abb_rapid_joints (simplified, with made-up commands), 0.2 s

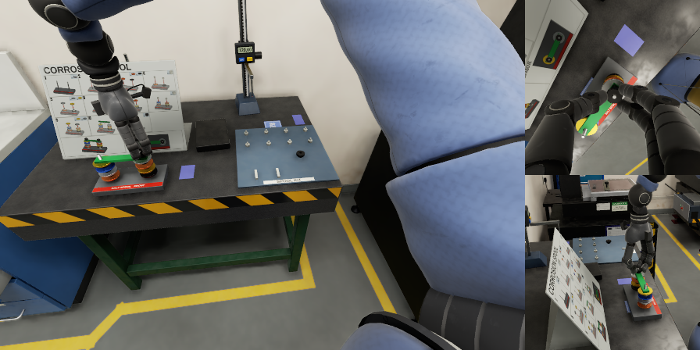R joints 122 9 -116 95 -67 29 -22, 757 91 126, 0 1 -100, -96 -30 -1, 16, tips 0 -20 176, 15 19 178, -15 19 178. Torso joints 511. Base. Camera 133 -33 531, 67 -27 -69, -38 -93 0
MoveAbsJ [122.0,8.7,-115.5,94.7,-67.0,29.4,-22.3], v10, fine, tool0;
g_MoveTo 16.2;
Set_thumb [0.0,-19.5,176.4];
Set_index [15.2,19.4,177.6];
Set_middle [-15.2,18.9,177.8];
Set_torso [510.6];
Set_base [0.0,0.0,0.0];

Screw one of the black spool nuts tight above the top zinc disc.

MoveAbsJ [119.6,9.5,-112.2,94.1,-71.1,27.5,2.0], v80, fine, tool0;
g_MoveTo 1.6;
Set_thumb [0.0,-8.2,172.4];
Set_index [15.2,12.4,175.1];
Set_middle [-15.2,11.5,175.1];
